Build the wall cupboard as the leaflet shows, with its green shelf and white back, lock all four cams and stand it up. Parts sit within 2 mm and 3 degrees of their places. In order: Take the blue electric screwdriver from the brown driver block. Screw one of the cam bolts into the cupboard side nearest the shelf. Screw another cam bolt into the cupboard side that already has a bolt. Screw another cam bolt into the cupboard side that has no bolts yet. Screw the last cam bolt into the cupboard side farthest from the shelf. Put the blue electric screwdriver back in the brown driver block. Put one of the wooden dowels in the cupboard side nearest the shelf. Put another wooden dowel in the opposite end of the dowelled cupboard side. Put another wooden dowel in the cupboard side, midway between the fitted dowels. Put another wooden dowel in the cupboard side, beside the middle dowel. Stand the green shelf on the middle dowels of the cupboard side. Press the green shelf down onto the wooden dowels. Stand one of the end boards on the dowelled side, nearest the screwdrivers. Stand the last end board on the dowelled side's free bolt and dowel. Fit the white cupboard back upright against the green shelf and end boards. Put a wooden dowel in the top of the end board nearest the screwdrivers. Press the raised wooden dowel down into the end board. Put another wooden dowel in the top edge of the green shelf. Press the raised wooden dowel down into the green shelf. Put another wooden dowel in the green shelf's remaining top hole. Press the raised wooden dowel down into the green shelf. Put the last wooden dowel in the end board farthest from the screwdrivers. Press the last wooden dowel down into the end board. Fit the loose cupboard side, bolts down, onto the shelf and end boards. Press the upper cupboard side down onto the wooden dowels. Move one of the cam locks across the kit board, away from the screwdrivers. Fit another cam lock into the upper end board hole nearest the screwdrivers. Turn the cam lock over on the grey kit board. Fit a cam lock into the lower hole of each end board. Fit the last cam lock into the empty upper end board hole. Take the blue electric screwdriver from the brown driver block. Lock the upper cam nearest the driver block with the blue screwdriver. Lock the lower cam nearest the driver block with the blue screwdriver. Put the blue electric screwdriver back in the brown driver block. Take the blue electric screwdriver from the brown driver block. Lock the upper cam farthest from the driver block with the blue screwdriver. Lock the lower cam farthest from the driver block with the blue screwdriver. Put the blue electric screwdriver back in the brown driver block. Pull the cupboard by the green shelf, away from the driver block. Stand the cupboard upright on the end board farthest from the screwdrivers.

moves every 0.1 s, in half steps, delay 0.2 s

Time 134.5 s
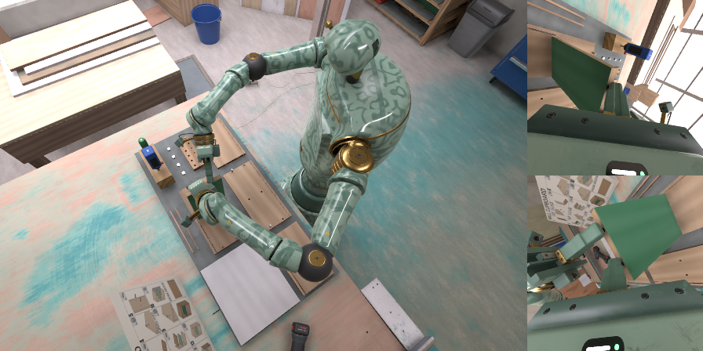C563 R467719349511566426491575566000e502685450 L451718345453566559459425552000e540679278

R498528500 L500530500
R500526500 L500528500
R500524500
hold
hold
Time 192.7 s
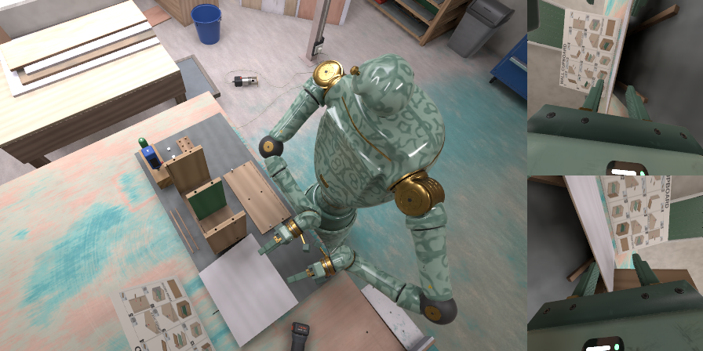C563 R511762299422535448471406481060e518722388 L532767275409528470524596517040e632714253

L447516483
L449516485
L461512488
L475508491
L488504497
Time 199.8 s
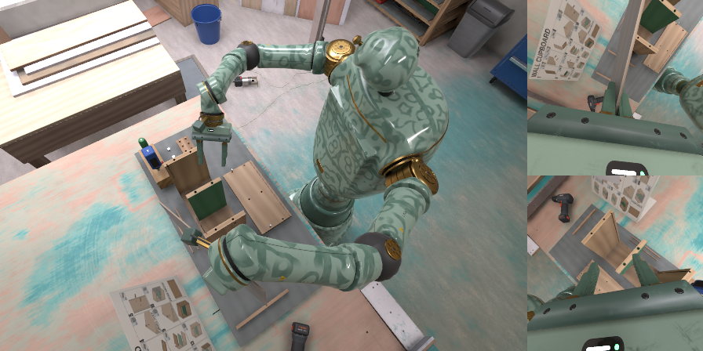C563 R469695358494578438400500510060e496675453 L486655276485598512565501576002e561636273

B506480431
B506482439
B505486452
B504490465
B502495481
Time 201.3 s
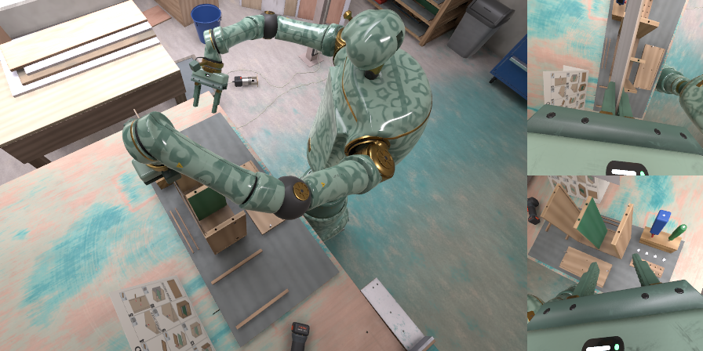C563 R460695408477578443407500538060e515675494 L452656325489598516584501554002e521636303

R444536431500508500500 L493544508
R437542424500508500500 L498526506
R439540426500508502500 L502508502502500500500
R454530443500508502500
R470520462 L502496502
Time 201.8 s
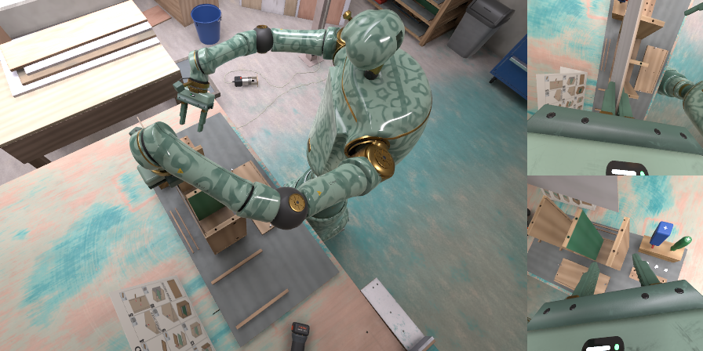C563 R446704392475579444409501542060e509677477 L451666327489598516584501555002e520643300

R483510481
R496502494500502502500
hold
hold
hold
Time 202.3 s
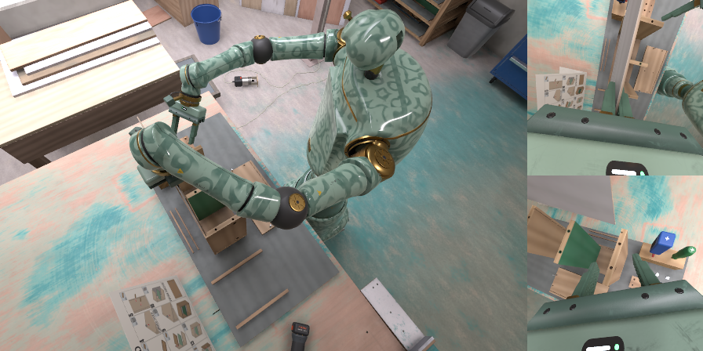C563 R441708385473579445411501545060e508678464 L451666327489598516583500555002e520643300

R500500500
L502498500
hold
L502498502
hold
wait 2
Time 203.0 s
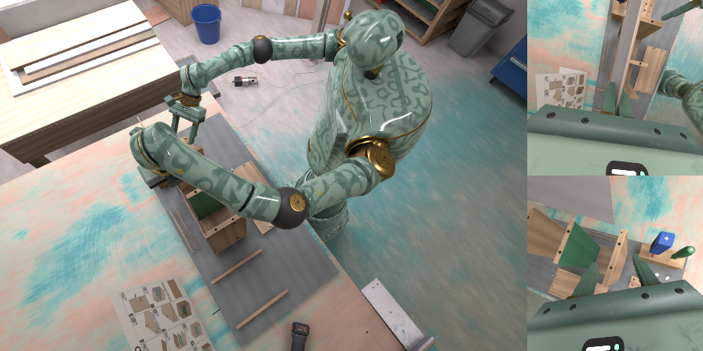C563 R441708385472579445411500545060e508678464 L451666327489598516583500555002e520643300

L500504500
L500510502
L500518502502500502500
L500524504504500502500
L498522506
L496518508
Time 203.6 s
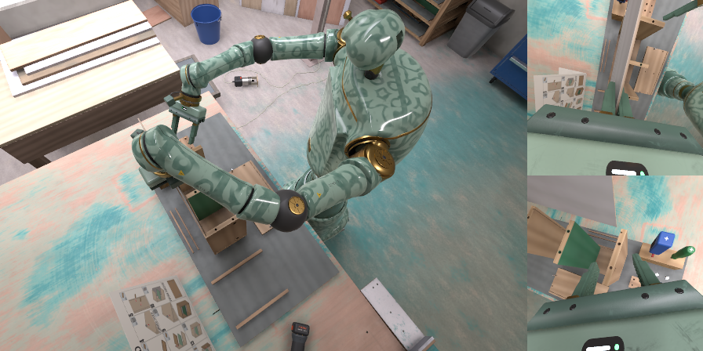C563 R441708385472579445411500545060e508678464 L450669328488598517583501555002e520644299

L495508512
L495502514
L499498512
L505498510
L508498507
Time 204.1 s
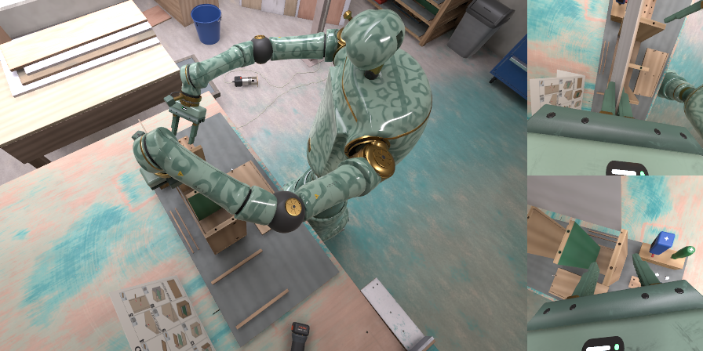C563 R441708385472579445411500545060e508678464 L449672330488598517583500555002e519647299

L508498507
L508496507
L508498507504502502500
L504500500
L498506492506504502500
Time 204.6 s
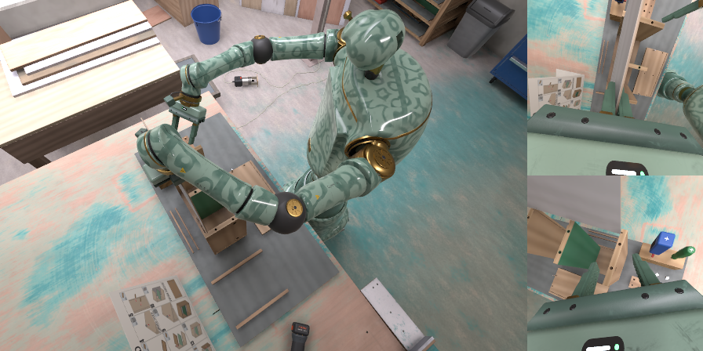C563 R441708385472579445411500545060e508678464 L451672331488598517583501555002e519646298

L495508488508504502500
L495508490506504504500
L498506494
L500504498502500502500
L502504500504500502500
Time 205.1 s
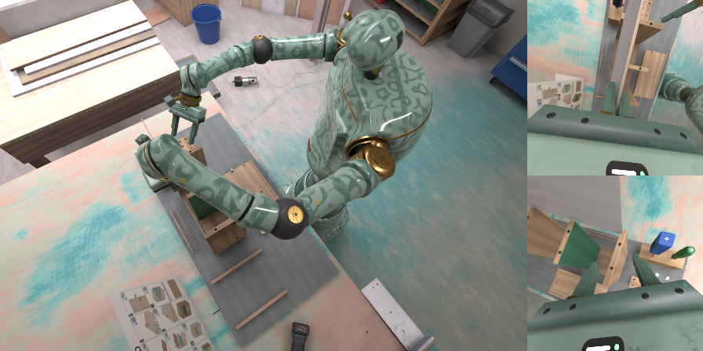C563 R441708385472579445411500545060e508678464 L450674330487597521585500553002e520649296

L502504498
hold
hold
L502504502504498502500
hold
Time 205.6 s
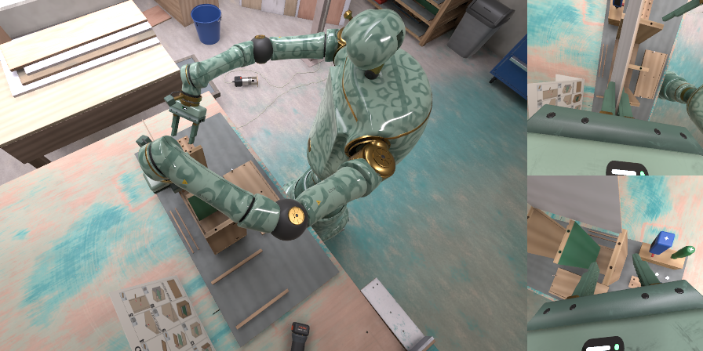C563 R441708385472579445411500545060e508678464 L450675329486597522585500553002e520649295

L504504502504496502500
L504504504
L506504504504496500500
L506504504504494500500
L506504504504494500500
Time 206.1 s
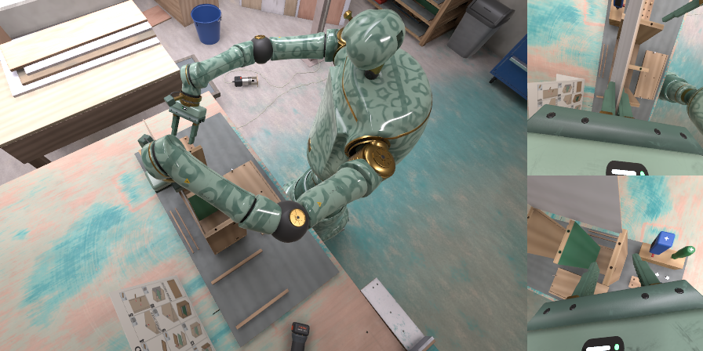C563 R441708385472579445411500545060e508678464 L451675330485597521584501553002e521650294

hold
L504504502504494500500
hold
L502498502502498498500
L500498500
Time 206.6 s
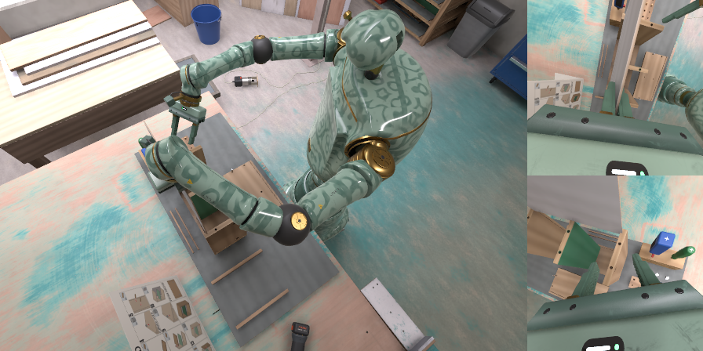C563 R441708385473579445411500545060e508678464 L452675330484596521583501556002e522650293

L500504498504500498500
L502508496504500500500
L504512496
L504512496502500500500
L502510496502500500500
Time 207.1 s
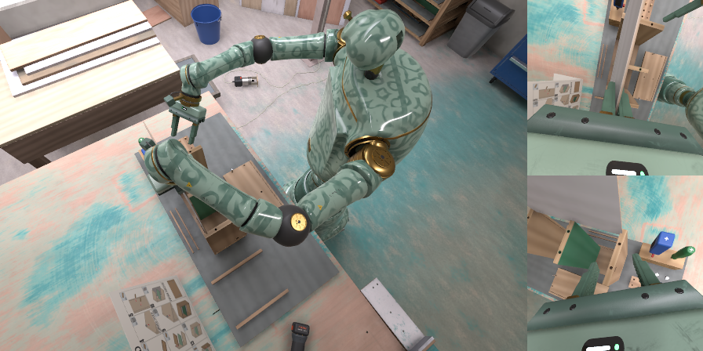C563 R441708385472579445411500545060e508678464 L451677329485596523583500555002e522651293

L502506496
L502502498
hold
hold
L502500500
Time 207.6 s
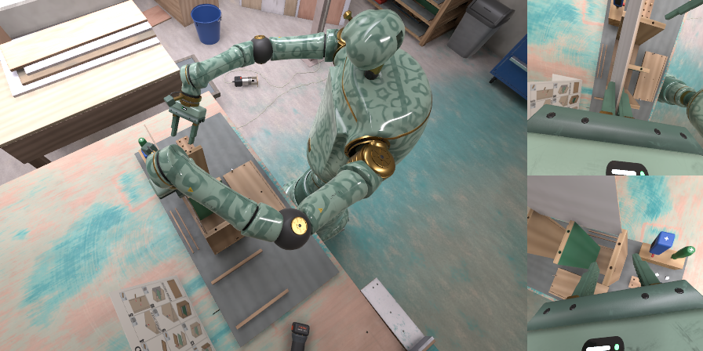C563 R441708385472579445411500545060e508678464 L451679328485596524584500555002e523653291

L502512500
L502526500
L502550500
L502568500
L502578498
L502578498
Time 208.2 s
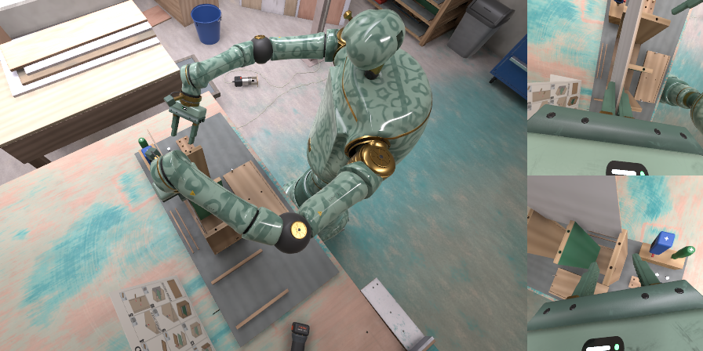C563 R441708385472579445411500545060e508678464 L451687328484596523584500555002e523656290

L502580498
L502580500
L504582500
L502582500
L502580500
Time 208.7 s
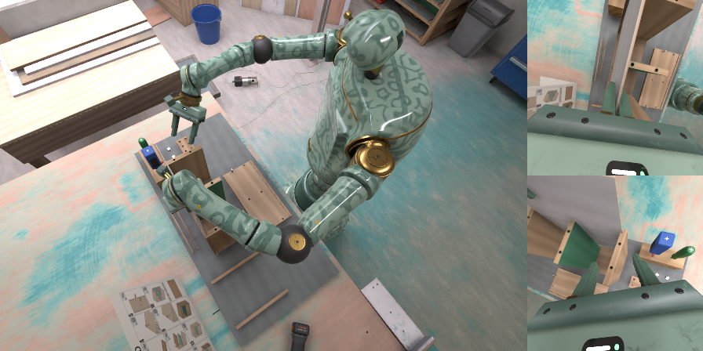C563 R441708385472579445411500545060e508678464 L451708328484596524584500555002e525667286

L502580502
L502580500
L502576500500500500500
L504556500
L502530500
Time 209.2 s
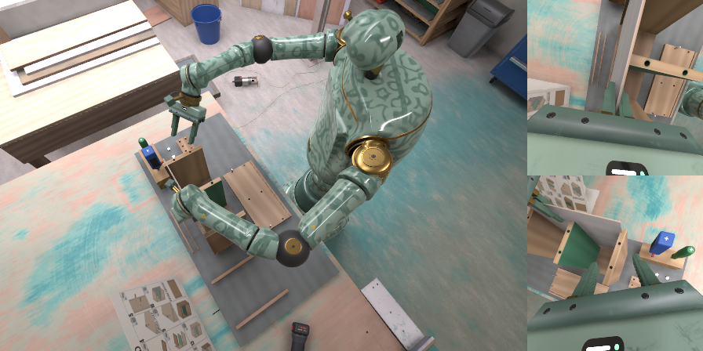C563 R441708385472579445411500545060e508678464 L451729328484596523583500555002e526677286

L502516500
L502514500500498500500
L502512500
L502506500
L502504500
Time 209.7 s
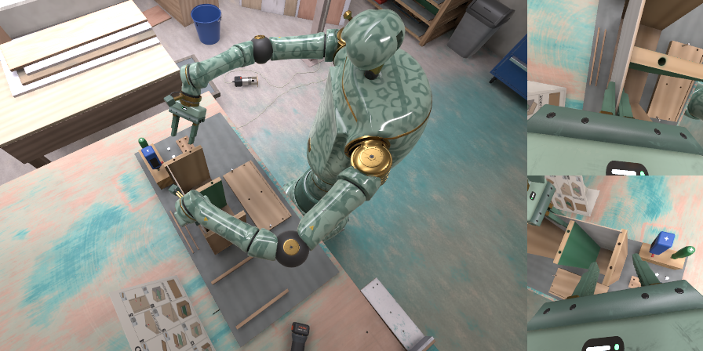C563 R441708385472579445411500545060e508678464 L451737328484596523583501555002e526682286

hold
L502502500
hold
hold
L500498500
hold
hold
L502498500500500500500
L502500500500500500515
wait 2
L500498500
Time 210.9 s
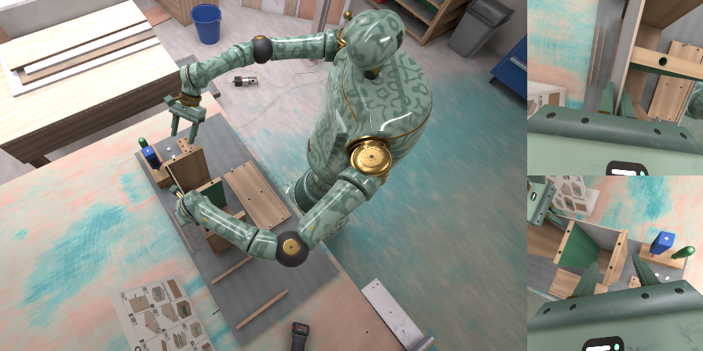C563 R441708385472579445411500545060e508678464 L451737328484596523583501555018e526682286

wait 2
L502494502
L502482502
L502462500
L500440500
L500426500
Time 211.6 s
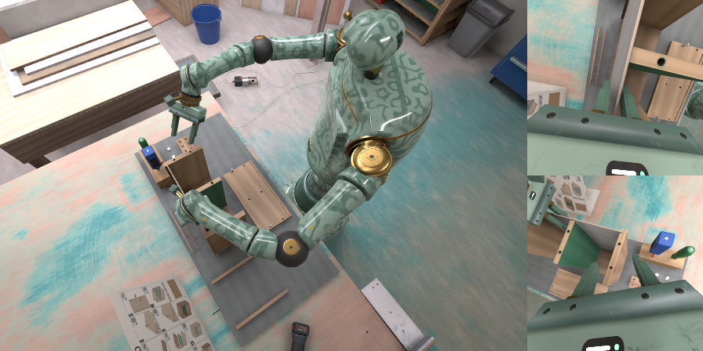C563 R441708385472579445411500545060e508678464 L451736328484596523583500555017e526681286

L500422502
L514426497
L545436485496502498500
L578454471492506496500
L606480461490508495500
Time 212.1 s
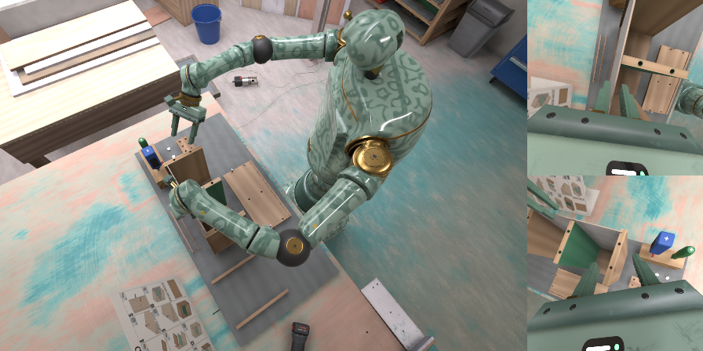C563 R441708385472579445411500545060e508678464 L452718328484596523583501555017e526674285

L620498457490508493500
L624506456489510491500
L626506456489510491500
L628506456489510491500
L627506454487510491500
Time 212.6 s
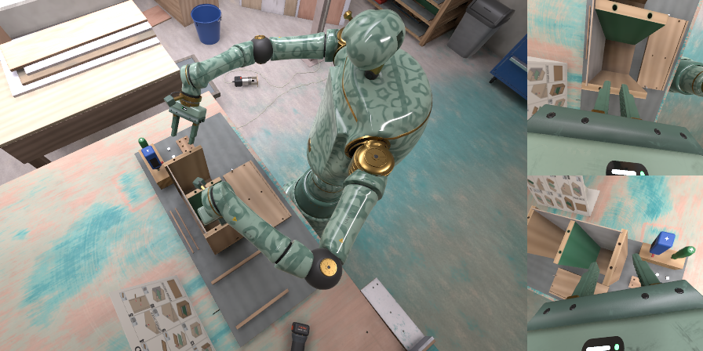C563 R441708385473579445411500545060e508678464 L478713318488598515587503550017e544670271

L625506454487508491500
L624506456490508493500
L624504456490510493500
L614504459489508491500
L586504471492506493500e582496501
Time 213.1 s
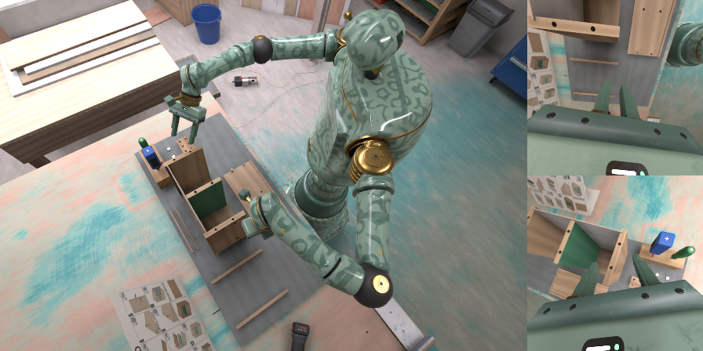C563 R441708385473579445411500545060e508678464 L510714306494600506590503543017e572667262

L555504483496504494500e554504503
L526502492
hold
hold
hold
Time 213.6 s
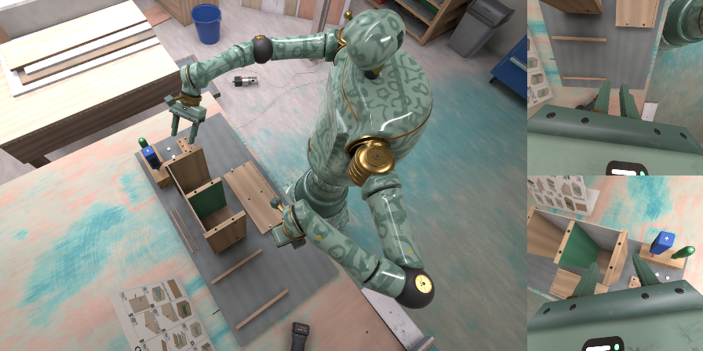C563 R441708385472579445411500545060e508678464 L529715300498600500592502539017e591667262

B500500502
B500500510
B500499522
B500499536
B501499549
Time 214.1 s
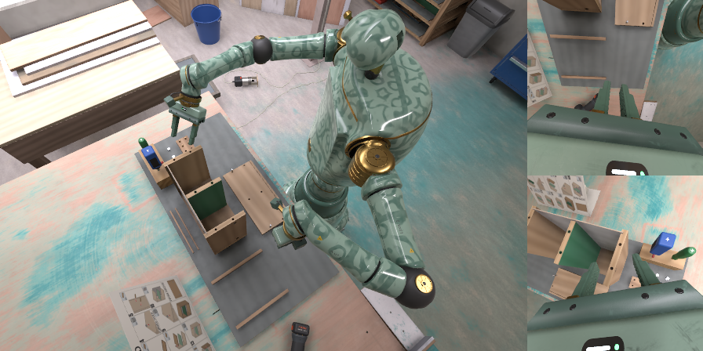C563 R441708384473579444410500544060e507678463 L530715299499600500592501540017e592667262

B501498560
B501498568
B501498573
B501497577
B501497579
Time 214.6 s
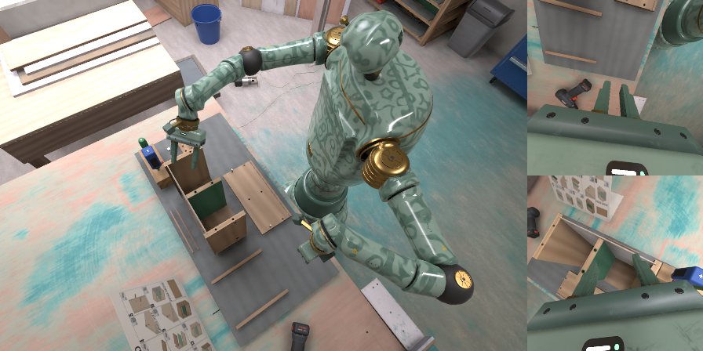C563 R446708356484579440404500527060e496678447 L549715289499600500583501556017e617667265

B501498576
B501498571
B500498565
B500499555
B501499544
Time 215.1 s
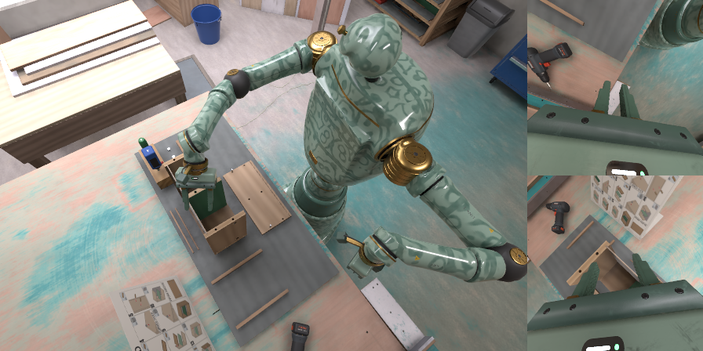C563 R463708318501579438400500499060e487678420 L581715282499600499565501576017e653667277

B501499530
B500499517
hold
hold
hold
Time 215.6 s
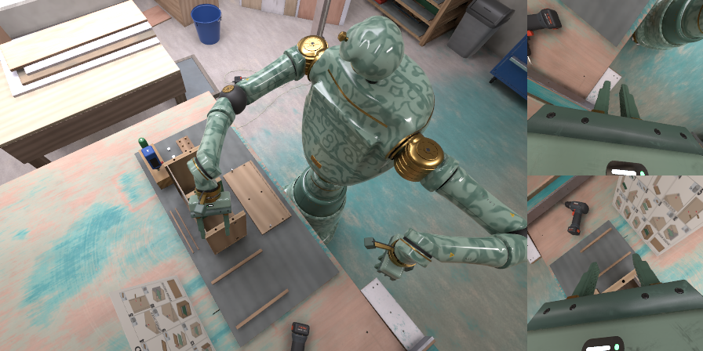C563 R476708301509579439401500485060e485678405 L597715282499600499553501585017e670667287

hold
R501500522504510498500
R501502548510520493500
R501506578515530491500
R502510600517536489500
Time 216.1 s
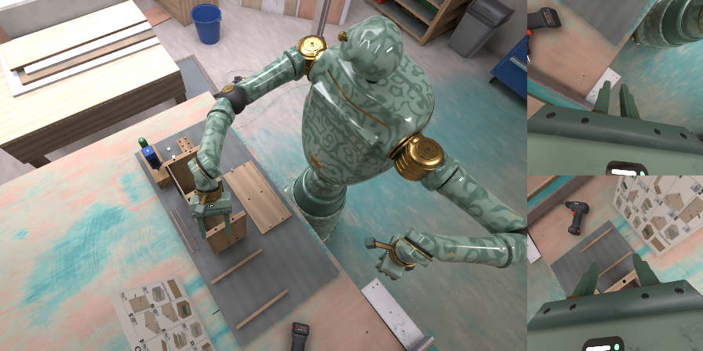C563 R476708303508579440401501488060e484678406 L597716282499600499553501585017e670667288

R499518616519540487500
R495526621519540487500
R494532625519538489500
R492536627517538489500
R492542627517536491500
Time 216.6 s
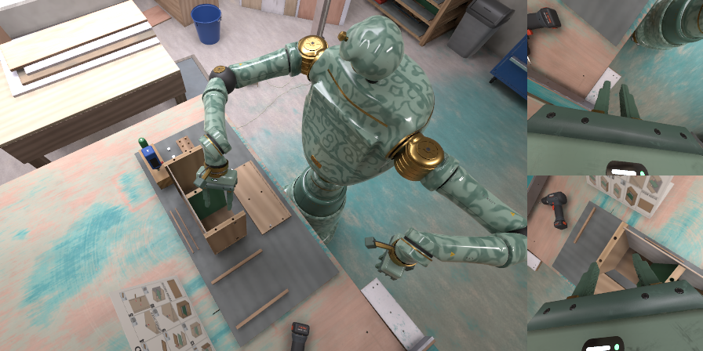C563 R476711325499586449402509517060e475677427 L597715282499600499553501585017e670667287

R490546627516534493500
R486548625516534493500
R482552625514532493500
R478558624514530495500
R471562622512528495460
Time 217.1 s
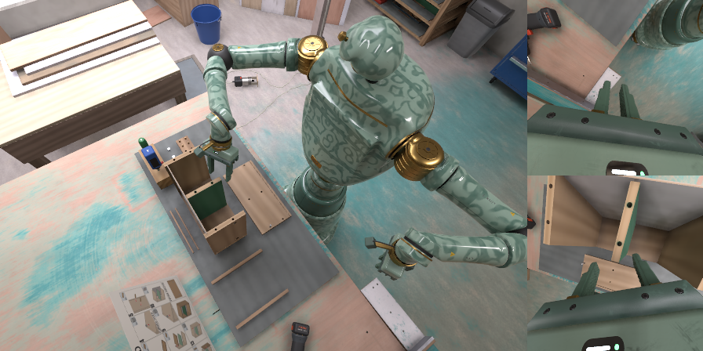C563 R473723360491593464415512552060e473676452 L597715282499600499553501585017e670667287

R463564616512526497500
R457566611510524499500
R448568607508520502500
R444570602506518502500
R438570598506516502500
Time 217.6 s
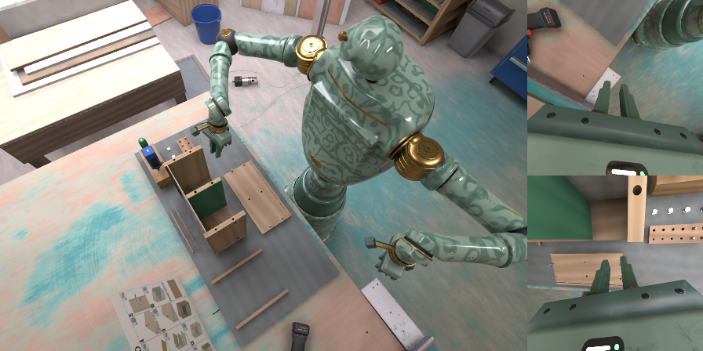C563 R465739391486596476431508572020e479680476 L597715283499600499553501585017e670667288

R434568592506514502500
R425570587506514502500
R419570579504510504500
R414568571502506504500
R414564563e495516486
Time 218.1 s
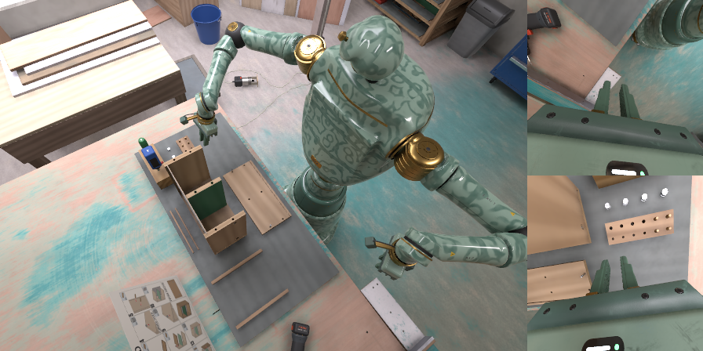C563 R448757416482597483442504581020e486682488 L597715283499600499553501585017e670667287

R423554551500502504500
R438538534500502506500
R467522516
R488506503
hold
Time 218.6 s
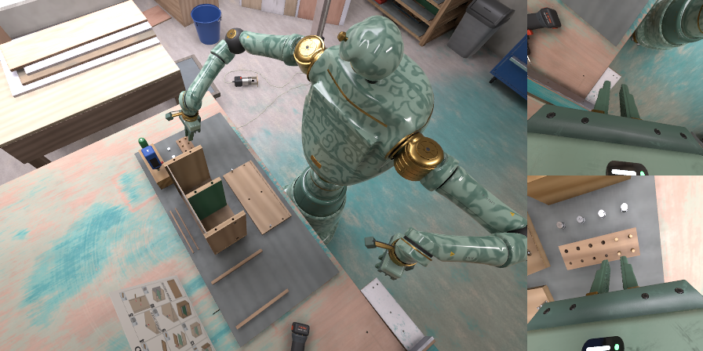C563 R428773431480597485445501583020e485687485 L597715283499600499553501585017e670667287

hold
hold
hold
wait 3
R500500498
hold
